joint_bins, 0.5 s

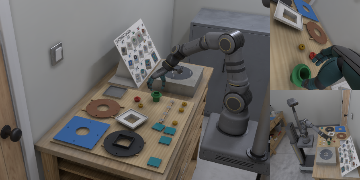R joints 16 10 -11 114 49 45 -89, 464 -94 88, 0 0 -100, 87 50 0, 46, tips 12 10 105, 18 68 105, 3 69 105. Torso joints 507. Base. Camera 64 1361 947, 29 -81 -50, -94 -35 2

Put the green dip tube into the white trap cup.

129 133 130 131 135 123 119 146 128 128 128 128 128 128 128 128 128 128 128 128 128
